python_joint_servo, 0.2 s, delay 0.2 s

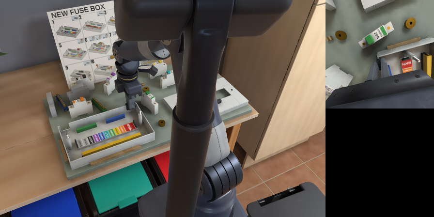R joints -13 32 91 -1 57 97, 481 94 60, 0 -1 -100, -100 -10 0, 9. Torso joints 523. Camera -290 292 806, 66 -28 -70, -36 -93 3
arm.servo_j([-0.224, 0.558, 1.595, -0.011, 0.992, 1.701])
arm.gripper.move(0.009)
torso.move(0.523)

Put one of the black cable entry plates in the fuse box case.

arm.servo_j([-0.225, 0.574, 1.601, -0.011, 0.970, 1.702])
arm.gripper.move(0.000)
